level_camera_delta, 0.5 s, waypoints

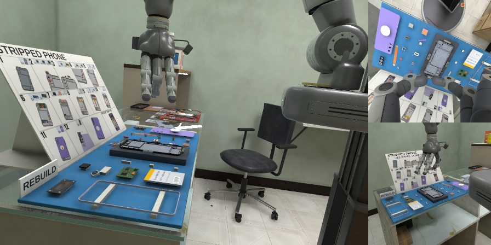R -81 70 655, 1 100 0, 24 0 -97, 8, tips 0 -17 158, 30 123 158, 0 15 160, -30 123 158. Base. Camera 240, 2 21 98, 100 -10 0

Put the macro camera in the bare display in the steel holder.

R475585548499394501501t500500500i500502498m500500500r500502498 B500500500
